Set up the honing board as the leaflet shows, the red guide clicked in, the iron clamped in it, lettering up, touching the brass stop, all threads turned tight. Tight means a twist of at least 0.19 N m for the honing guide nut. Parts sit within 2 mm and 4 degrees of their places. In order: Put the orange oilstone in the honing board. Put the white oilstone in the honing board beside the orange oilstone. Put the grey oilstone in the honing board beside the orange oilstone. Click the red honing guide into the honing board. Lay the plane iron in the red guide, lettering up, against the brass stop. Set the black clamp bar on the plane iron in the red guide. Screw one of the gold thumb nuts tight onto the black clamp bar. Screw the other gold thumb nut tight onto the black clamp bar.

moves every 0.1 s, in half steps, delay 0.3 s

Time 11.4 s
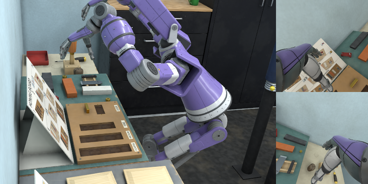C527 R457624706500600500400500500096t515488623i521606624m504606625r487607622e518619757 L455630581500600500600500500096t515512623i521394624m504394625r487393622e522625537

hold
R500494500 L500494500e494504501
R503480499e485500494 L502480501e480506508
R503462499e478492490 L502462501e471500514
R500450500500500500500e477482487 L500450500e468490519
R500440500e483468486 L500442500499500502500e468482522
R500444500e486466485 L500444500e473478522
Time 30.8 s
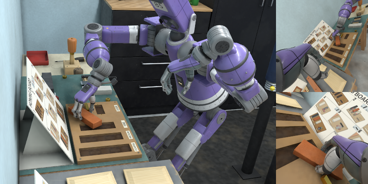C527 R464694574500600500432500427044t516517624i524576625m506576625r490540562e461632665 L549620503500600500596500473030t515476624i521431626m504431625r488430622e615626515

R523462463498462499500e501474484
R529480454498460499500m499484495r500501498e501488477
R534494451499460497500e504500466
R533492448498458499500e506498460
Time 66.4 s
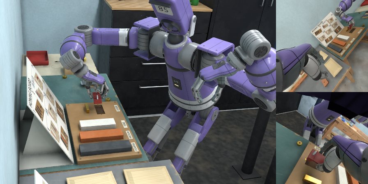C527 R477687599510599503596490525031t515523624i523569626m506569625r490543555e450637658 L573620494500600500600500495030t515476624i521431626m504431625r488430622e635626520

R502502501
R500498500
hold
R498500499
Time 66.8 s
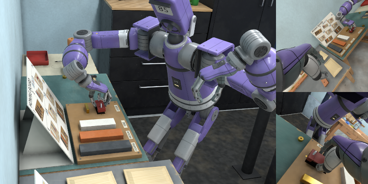C527 R479693598511599503595489529031t515523624i523569626m506569625r490543555e450639657 L572620494500600500600500495030t515476624i521431626m504431625r488430622e635626520

R497504498
R495506497500498500500
R497508498
R498506499
R498504499t501516496
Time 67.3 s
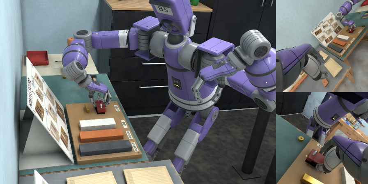C527 R479694598511599503595489529031t515523624i523569626m506569625r490543555e450640657 L573620494500600500600500495030t515476624i521431626m504431625r488430622e635626520

R498502499498500503500
R500504500497500508500
R502506501498500511500
R503508502498500511500
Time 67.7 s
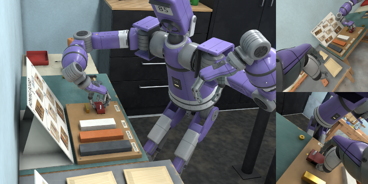C527 R478695598511599504595489530031t515523624i523569626m506569625r490543555e450640656 L573620494500600500600500495030t515476624i521431626m504431625r488430622e635626520

R503506499497500508500
hold
R500500500499500502500
hold
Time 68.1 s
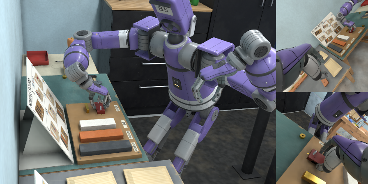C527 R478697598504600501595496530031t515523624i523569626m506569625r490543555e450640657 L573620494500600500600500495030t515476624i521431626m504431625r488430622e635626520

hold
Rt500508499i500495499m500497499
Rt501500500i500499500m500499500
Rt500499500i500501500m500501500
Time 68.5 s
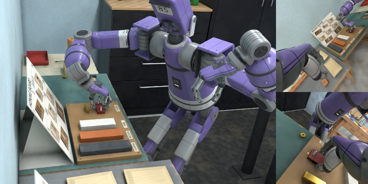C527 R479697598503600501595497530031t515523624i523569626m506569625r490543555e450640658 L573620494500600500600500495030t515476624i521431626m504431625r488430622e635626520

Rt500499500i500502500m500502500
Rt500498500i500502500m500502500
Rt500497500i500502500m500502500
Rt500491500i500509500m500508500r500499504
R500498500i500509499r500499505
R497484501t500496500i500506499r500499506
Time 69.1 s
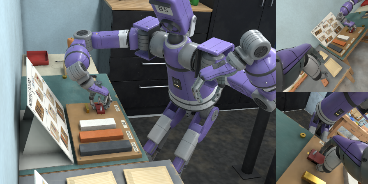C527 R478697598503600501595497530036t515521625i524572626m506572626r490543555e450640658 L573620494500600500600500495030t515476624i521431626m504431625r488430622e635626520

R489472498t500499500r500499506
R474476492499502504500r500499505e498482496
R459492486i500499500e498486492
R462508488499502504500
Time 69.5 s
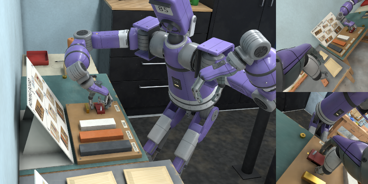C527 R478695598503600501595497530052t515513625i524581625m506580626r490541561e450639658 L573620494500600500600500495030t515476624i521431626m504431625r488430622e635626520

R473520494r500500501
R485530497t499487501
R491536499t499481502
R491534499t498476503
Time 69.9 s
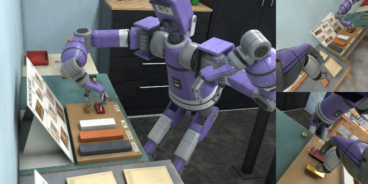C527 R472693596500600500596500529039t516526623i524580625m506580626r490541565e450637656 L573620494500600500600500495030t515476624i521431626m504431625r488430622e635626520

R490530500t498472503m500501500
R490520500t498469502
R490508500t498465502i500501500
R488486499t498462501
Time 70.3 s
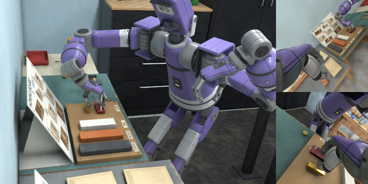C527 R472694595499600500596501529035t516530622i524580625m506580625r490541566e450637656 L573620494500600500600500495030t515476624i521431626m504431625r488430622e635626520

R487464498t498460500
R489462498t498461498
R500466500t500505500
R503480499t501520502
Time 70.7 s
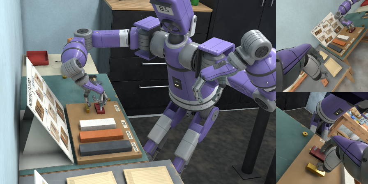C527 R471691595499600500596501528055t515510625i524581625m506580625r490541566e450636656 L573620494500600500600500495030t515476624i521431626m504431625r488430622e635626520

Rt501521501
R500500500
hold
R500504500
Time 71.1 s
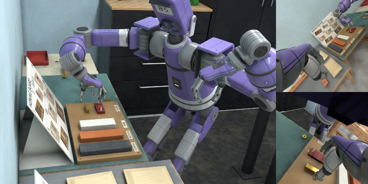C527 R470686595500600500596500528060t515506625i524581625m506580625r490541566e450635656 L573620494500600500600500495030t515476624i521431626m504431625r488430622e635626520

R500516500t500501500e500498500
R500530500
R500536500
R500540500
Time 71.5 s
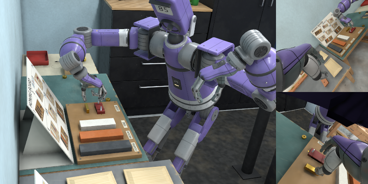C527 R470686595500600500596500528052t515513624i524581625m506580625r490541566e450635656 L573620494500600500600500495030t515476624i521431626m504431625r488430622e635626520

R500534500
R500530500
R502532501
R502536501
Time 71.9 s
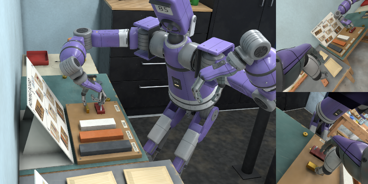C527 R470693595500600500596500528052t515513624i524581625m506580625r490541566e450637656 L573620494500600500600500495030t515476624i521431626m504431625r488430622e635626520

R500534500t501506500m500501501
R499532502
R499520502t501508501i499501502m500502502
R499506502t501509500
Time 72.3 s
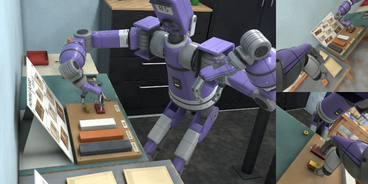C527 R471694595502600500596498529056t515509624i524580624m506579624r490541566e450638655 L573620494500600500600500495030t515476624i521431626m504431625r488430622e635626520

R500482500t501510500m500503502
R502460501t501510500
R503450502m500501500e497472508
R502460501t500502500m500499500
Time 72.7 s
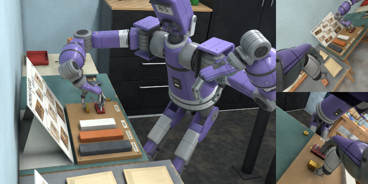C527 R470694595502600501596498529055t515510625i524580626m506580625r490541566e450638655 L573620494500600500600500495030t515476624i521431626m504431625r488430622e635626520

R500480500t499496500i500500499m500499499
hold
Rt499496500
hold
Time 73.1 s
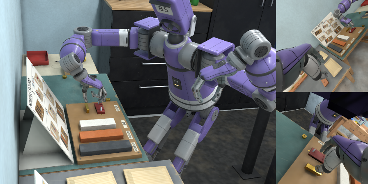C527 R471686595500600500596500529048t516518625i523581626m506581626r490541566e450634656 L573620494500600500600500495030t515476624i521431626m504431625r488430622e635626520

hold
Rt500497500i500504501m500495498
Rt500489501i497512502m499482489
Rt500481500i494519500m499469472
Rt500479498i494519497m500471459
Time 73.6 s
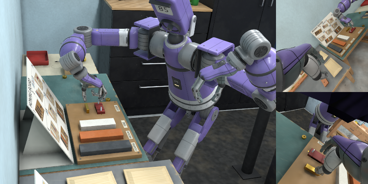C527 R470686595500600500596500528052t515513625i523582626m506579625r490541566e450634656 L573620494500600500600500495030t515476624i521431626m504431625r488430622e635626520

Ri495511497m501485466
Rt500493498m501495481
Rm500499492
hold
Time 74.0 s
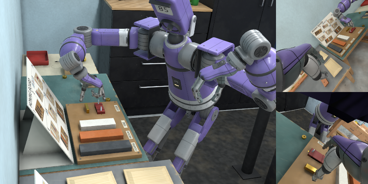C527 R470686595500600500596500528067t515492624i517603625m506546587r490541566e450634656 L573620494500600500600500495030t515476624i521431626m504431625r488430622e635626520

R500498500t500507502i500498501
R500488500t500513502i500492502
R500478500t501515500i500489501
R500472500t500511496i499488500
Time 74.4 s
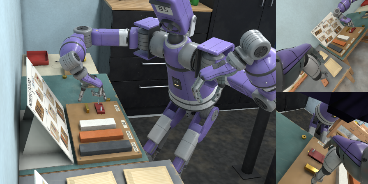C527 R470686595500600500596500529070t515490623i515605624m506544575r490541566e450634656 L573620494500600500600500495030t515476624i521431626m504431625r488430622e635626520

R500474500t500509491i500489493
R500484500t500511484i500488486
Rt501509490i501491489
Rt499503500i500496498m500500499r500500499
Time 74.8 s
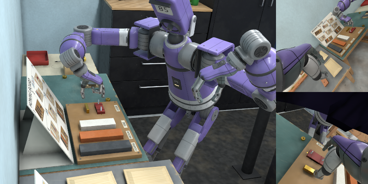C527 R470681595500600500596500529044t515507620i515588624m506544575r490541566e449632656 L573620494500600500600500495030t515476624i521431626m504431625r488430622e635626520

Rt500500497i500500497m501500500r500499500
Rt500499498i500501499
Rt500504497i500497498m500500499r500500499 B499500499
Rt500508499i501492499m500500497r500500497 B494502489
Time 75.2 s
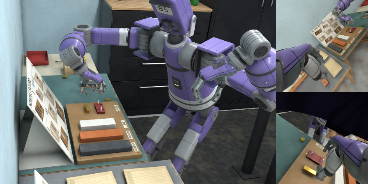C527 R470680595500600500596500529032t515515613i515580615m506544574r490541565e449632656 L573620494500600500600500495030t515476624i521431626m504431625r488430622e635626520

Rt500499500i500500498m499500500r500500501 B484506472
Rt500499500i500500499m500499500r500500501 B474511453
Rt500496498i500504497m500500502r500500502 B467515442
Rt500499500i500501499m500500501 B464516438
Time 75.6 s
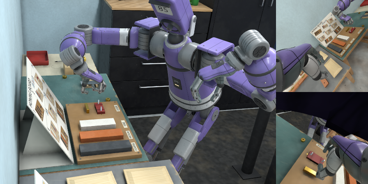C527 R471680600500600500597500525025t516519609i516575611m506544572r490540564e453632662 L569621495500600500600500491030t515476624i521431626m504431625r488430622e633626519

Rt500503499i500496498m500500498r500501498 B466515441
Rt500500499i500499500m500500501r500501500 B474511454
Rt500503499i500497499m500500499r500500499 B484506471
Rt500498499i500502499m500500501r500499501
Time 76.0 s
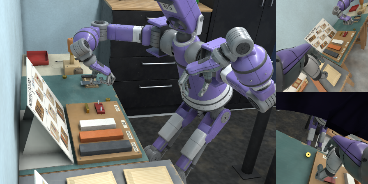C527 R481680623500600500600500509028t516517609i516577609m506543573r490540565e473632687 L561620504500600500597500475030t515476624i521431626m504431625r488430622e627626517

Ri500502499
Rm500500501r500500501
hold
hold
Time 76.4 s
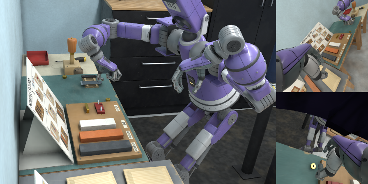C527 R485680630500600500600500504028t516517607i516577608m506543574r490540566e479632695 L558620507500600500595500470030t515476624i521431626m504431625r488430622e625626516

hold
hold
R491500516500512500500
R483500532500524500500
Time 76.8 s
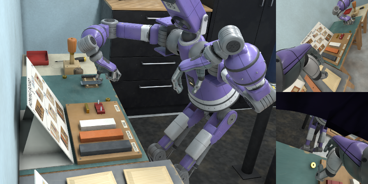C527 R484680630500600500600500504029t516516607i516578608m506543574r490540566e479632694 L558620507500600500595500470030t515476624i521431626m504431625r488430622e625626516

R477500545500534500500
R474500548500538500500
R472500551500542500500
R471500553500542500500
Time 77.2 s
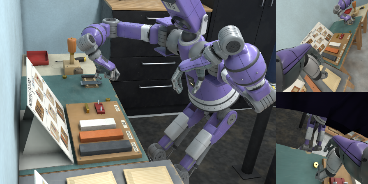C527 R482680635500600500599500490029t516516607i516578608m506543574r490540566e481632701 L558620507500600500595500470030t515476624i521431626m504431625r488430622e625626516

R471500553500540500500
R471500553500540500500
R472500551500540500500
R472500551500540500500
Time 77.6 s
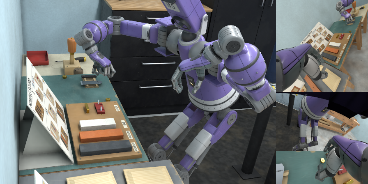C527 R477680645500600500594500465029t516516607i516578608m506543574r490540566e486632711 L558620507500600500595500470030t515476624i521431626m504431625r488430622e625626516

R472504551500542500500
R473510550500542500500
R477518545500542500500
R480528537500540500500
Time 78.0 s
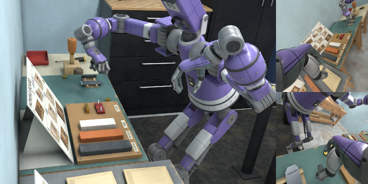C527 R471680655500600500580500440029t516516607i516578608m506543574r490540566e493631722 L558620507500600500595500470030t515476624i521431626m504431625r488430622e625626516

R483540532500540500500
R485546529502540501500
R485550529501540503500
R487548525499538502500
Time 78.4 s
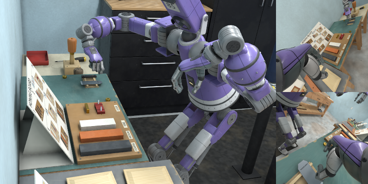C527 R466686664501600500556499417029t516516607i516578608m506543574r490540566e502631731 L558620507500600500595500470030t515476624i521431626m504431625r488430622e625626516

R491546520500530500500
R495540511500518500500
R497524505
R499508502499502502500
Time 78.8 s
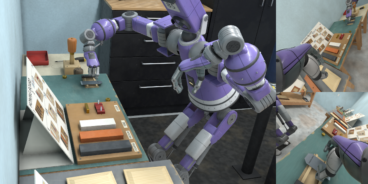C527 R463696669500600500533500406029t516516607i516578608m506543574r490540566e507630736 L558620507500600500595500470030t515476624i521431626m504431625r488430622e625626516

hold
hold
R500510500500502500500
R501522498
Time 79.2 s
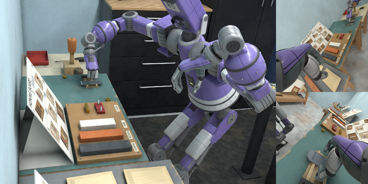C527 R463699670500600500529500404029t516516607i516578608m506543574r490540566e507631736 L558620507500600500595500470030t515476624i521431626m504431625r488430622e625626516

R501526498
R500524500
R499514502
R500506500
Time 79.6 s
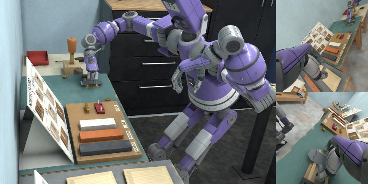C527 R463702670500600500528500404029t516516607i516578608m506543574r490540566e507631736 L558620507500600500595500470030t515476624i521431626m504431625r488430622e625626516

hold
hold
Rt500502500i500497500
Rt501505500i501495500
Ri501495500
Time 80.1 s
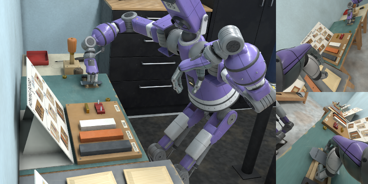C527 R463704670500600500528500404029t516516607i516578608m506543574r490540566e506632735 L558620507500600500595500470030t515476624i521431626m504431625r488430622e625626516

Rt501504500i501495500
Rt500500499i500499499
Rt500503498i500496498m500500498r500500498
Rt500507498i501492497m500500497r500500497
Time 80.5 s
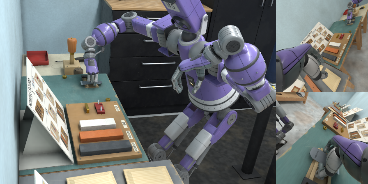C527 R463704670500600500528500404023t516520607i517573608m506543574r490540566e506632735 L558620507500600500595500470030t515476624i521431626m504431625r488430622e625626516

Rt500508498i501491497m500500497r500500497
Rt501509498i502491497m500500497r500500497
R500498500t501507499i501493499m500500497r500500497
R500492500t501504500i501496500m500500497r500500497
R500488500t500503499m500500497r500501498
R500484500
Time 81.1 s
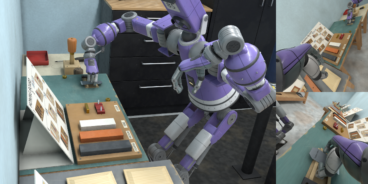C527 R463704670500600500528500404021t516521606i517571607m506544570r490540562e506631735 L558620507500600500595500470030t515476624i521431626m504431625r488430622e625626516

R500480500m500500501r500501501
R500478500
R500486500
hold
